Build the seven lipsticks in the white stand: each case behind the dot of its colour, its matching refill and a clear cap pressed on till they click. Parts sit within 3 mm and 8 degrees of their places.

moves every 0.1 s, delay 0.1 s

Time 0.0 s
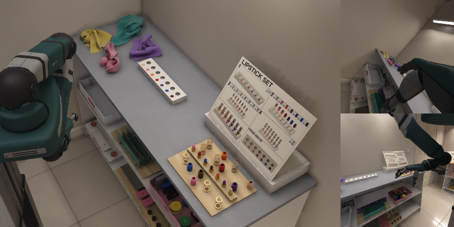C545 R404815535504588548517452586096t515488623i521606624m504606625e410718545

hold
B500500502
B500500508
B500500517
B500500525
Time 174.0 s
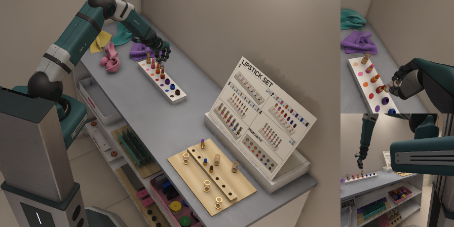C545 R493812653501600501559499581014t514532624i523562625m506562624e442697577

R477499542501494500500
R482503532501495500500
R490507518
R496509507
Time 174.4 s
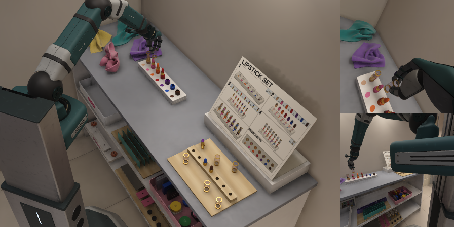C545 R484811669501600501551499586014t514532624i523562625m506562624e437704584

R499506501
R499503500
hold
hold
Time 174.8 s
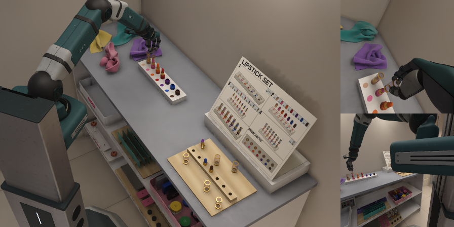C545 R483814673500600501550499587014t514532624i523562625m506562624e437706586

hold
R500504499501501500500
R500508498503502500500
R500513499
R500514500
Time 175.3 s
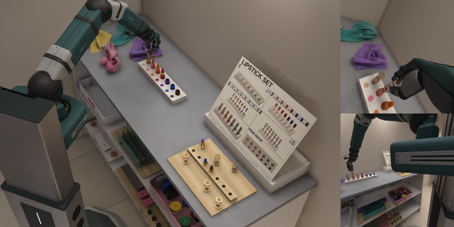C545 R483816672501600503551497586014t514532624i523562625m506562624e438707586

R500514500
R500512500
R500511500
R500511500
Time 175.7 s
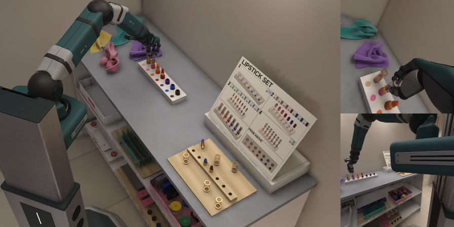C545 R483821672501600504552496586014t514532624i523562625m506562624e438711587

R500510500
R500509499
R500508500
R500508500
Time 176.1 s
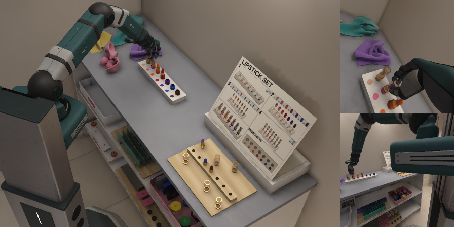C545 R482826672501600504552496586014t514532624i523562625m506562624e439714588

R500508500
R500509499
hold
R499508499
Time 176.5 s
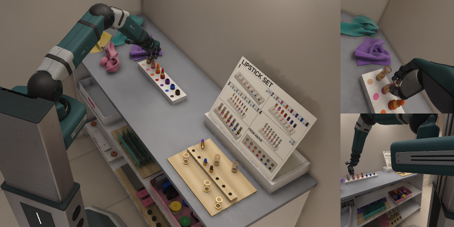C545 R483827673501600505552496586014t514532624i523562625m506562624e439715588

Rt503518494
hold
Rt502514496i499493498m500494498
R499504499t500505499i500497499m500498499
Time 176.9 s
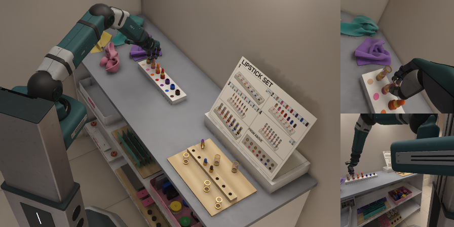C545 R483827673501600505552495586014t515532624i523562625m506562624e439715588

R499500499t500499500i500501500m500501500
R500499499t500497500i500503500m500503500
R500498499t500496500i499505500m500505500
R500493500t500488500i500512500m500513501
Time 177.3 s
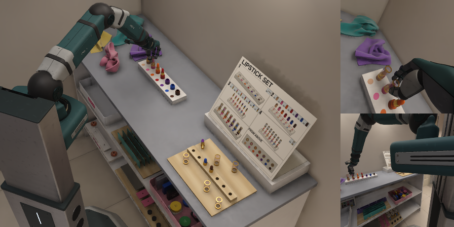C545 R482826672501600504552496586019t514530624i524563625m506564624e439714588

R501487499t500490500i500510500m500509501
R504481492499501500500t501493500
R508480483499502500500t501498500i500501500
R514483471499504500500
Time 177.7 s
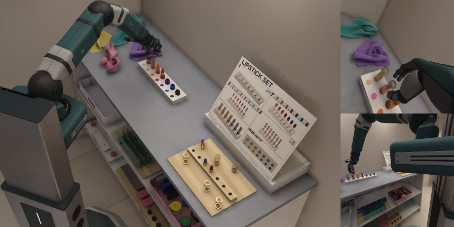C545 R483823672501600504552496586039t514520624i524574625m506574625e439710587

R519489461498506501500
R521494456498506501500
R522497456498506500500
R519500463498505500500
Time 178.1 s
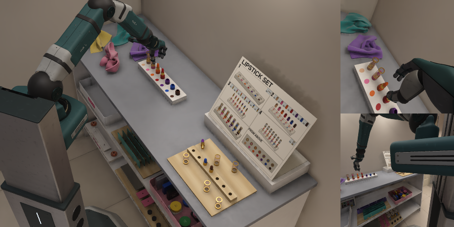C545 R490817656500600502558498581040t515519624i524574625m506574625e442700580

R514501472498504501500
R509502482499503500500
R506502490
R503502495
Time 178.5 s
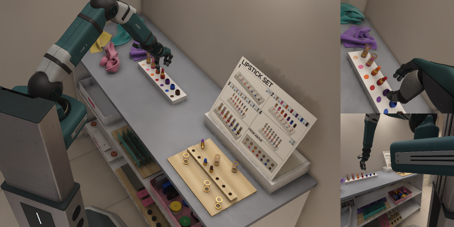C545 R495817644500600500563500578040t515519624i524574625m506574625e445697575

hold
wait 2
Rt500499500i500502500
Rt500493502i499510502m499492497
Rt500482501i496521501m499478480
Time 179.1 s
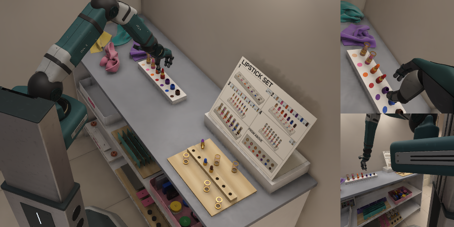C545 R496817643500600500563500578040t515519624i524574625m506574625e445697575

Rt500475499i494522499m499471461
Rt500477497i494520497m500481457
Rm501493475
Ri497506498m501499489
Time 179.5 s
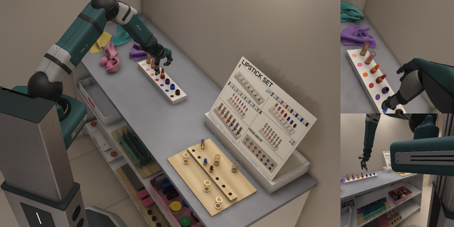C545 R496817643500600500563500578062t515495624i518600625m505544587e445697575

Rm501500496
Rm500500497
hold
hold
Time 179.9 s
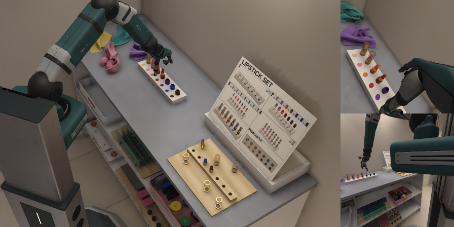C545 R496817643500600500563500578071t515488623i515606623m506544575e445697575

R503499495500502501500t500517502i500482502
R506499488500503501500
R510501479501505501500t500515501i500486501
R514504471501507501500t500510500i500489500
R518506463501510502500t500511500i500489500
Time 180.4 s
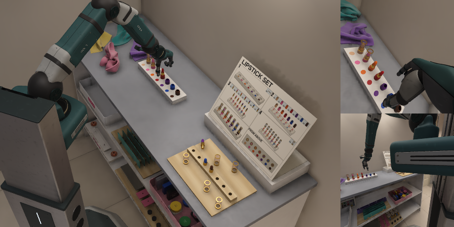C545 R498817638499600501567500575047t515504625i515588626m506544575e446695573

R521507456502512502500t500512500i500489500
R523507453502513501500t500510500i500488500
R523507452502513501500t500509500i500488500
R524507452501513502500t500509500i500494500
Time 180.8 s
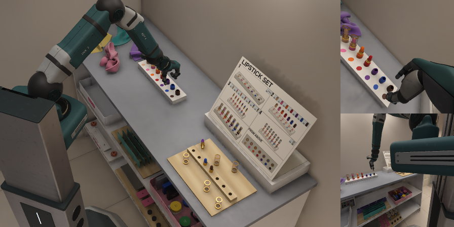C545 R506820621498600504578500563027t515517625i515575626m506544575e452694566

R524508452501513502500t500501499i500496499
R524508451502513501500t501508498i501489498m500500498
R523508451502514501500t500503499i500496499m500500499
R523507451502514501500t501510498i501492498m500500498
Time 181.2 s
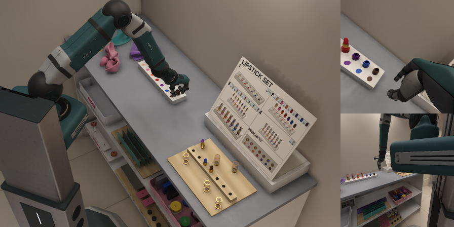C545 R515823602496600507588500547015t515524624i515565625m506544574e458694558

R523507451502514501500t499500501i499505501m500500501
R523508451502514501500t500501500i500499500m500500501
R524508451502514500500t499497501i499505501
R524507451502514500500t500498501
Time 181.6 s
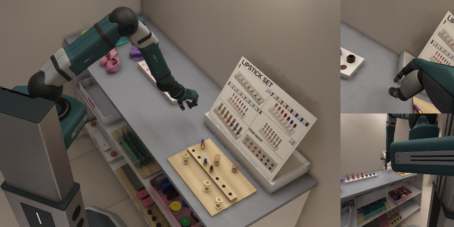C545 R524826582496599511596500528009t515529624i516563625m506543574e464695548

R523507450502514500500
R522507451502514500500
R521508453502513500500
R518509460502511500500
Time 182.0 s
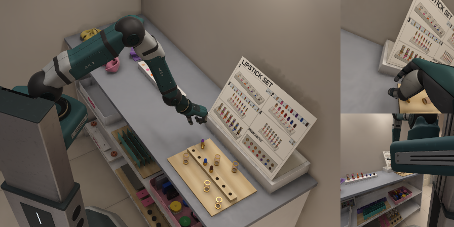C545 R533829563499599515600500508012t515527625i515565625m506544574e470698538

R514508469501508500500
R508509482500504500500
R503509493
R501506498
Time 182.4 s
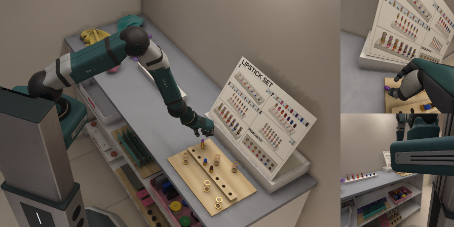C545 R539833550500598517600501496012t515527625i515565625m506544574e474702532

hold
hold
hold
hold
R500507495500501500500
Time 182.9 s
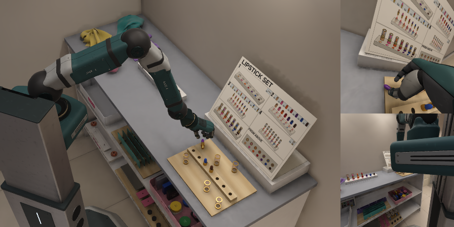C545 R539834550500599517600500496012t515527625i515565625m506544574e474703532

R501513491500502500500
R501516493
R500514497
R500511499
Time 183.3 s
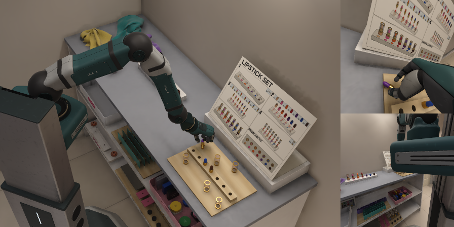C545 R539839547500599517600501494012t515527625i515565625m506544574e476707530

R500509500
R500506500
R500503500
hold
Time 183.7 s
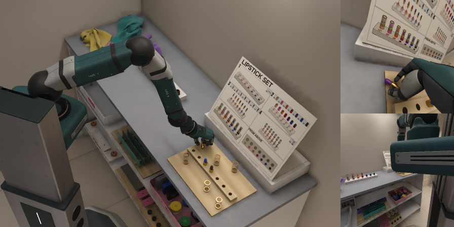C545 R539843547501599517600500494012t515527625i515565625m506544574e477710531

hold
Rt500507500i500496501
hold
Rt500507500i500495500
Rt500506500i501493500
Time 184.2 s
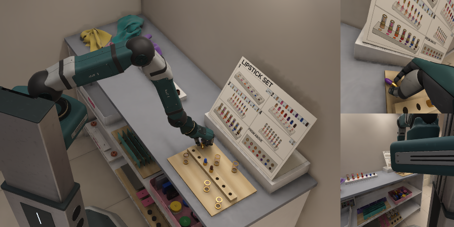C545 R539843547501599517600500494006t515532625i515563626m506544574e477710531

Rt500503499i501496499
Rt500506498i501493498m500500498
Ri501493497m500500497
Rt501508498i501492498m500500497
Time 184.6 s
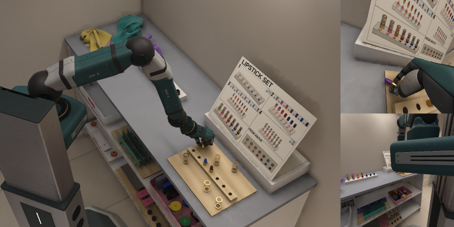C545 R539843547501599517600500494004t515533625i516560626m506544574e477710531

Rm500500497
hold
Rm500500497
R500500500500499500500
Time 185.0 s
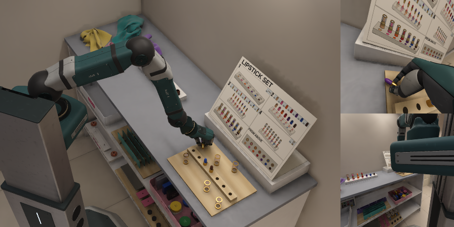C545 R539843547501599517600500494004t515533625i516560626m506544570e477710531

R500500501496494500500
R500500502491488500500m500500498
R500500503489484499500
R500500503489484499500
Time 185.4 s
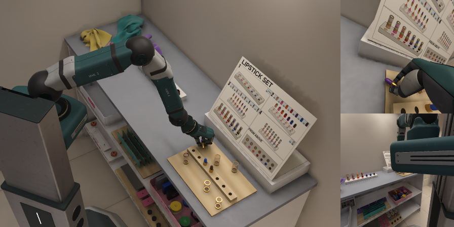C545 R539843547499600509600500506004t515533625i516560626m506544567e477710531

R499500502491487499500
R499500501493490499500
R499501501494491498500
R500501501494491498500
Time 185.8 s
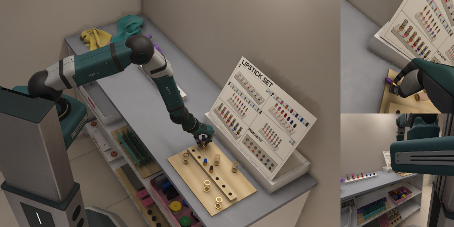C545 R539843547501600496597500523004t515534625i516560626m506544566e477710532

R499501501493489497500
R499501502491486497500
R498501502490485496500
R498501502490485495500
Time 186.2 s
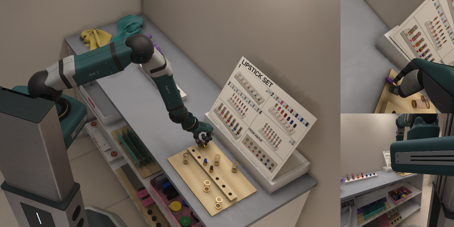C545 R539843548507599485592500540003t515534625i516560626m506544566e477710533

R498501501490485494500
R498501501490485494500
R498501501490486493500
R498501501491487493500
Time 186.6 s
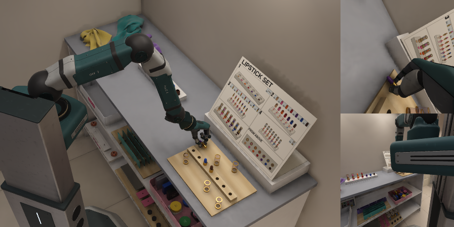C545 R539843548519594474581500559004t516534625i516560626m506544566e477710535

R498501501492488493500
R498502501492489492500
R498502501492489491500
R498501500492490491500
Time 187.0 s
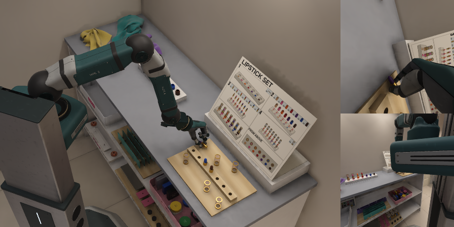C545 R539843548532589467571500570003t515534625i516560626m506544566e477711536

R498501500493491491500
R498502500493492491500
R498502500493492491500
R498502500493492491500
